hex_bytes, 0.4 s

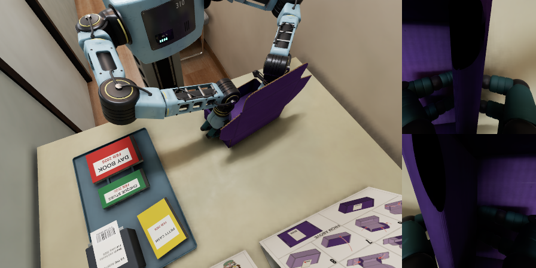R 36 709 388, -12 99 -9, 84 15 53, 12, tips 19 -10 107, 19 18 107, -19 18 107, -19 -8 108. L 254 708 531, 11 99 7, 82 -13 56, 5, tips 19 1 107, 19 -20 108, -19 -21 108, -19 1 105. Base. Camera 706, -3 88 47, 100 3 0

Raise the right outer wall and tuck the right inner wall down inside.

7F880175F69C81D802FFF80088379480077279E8007667928008A772E7F8802806800800800FFF800800800800800800800800800800800800800800800
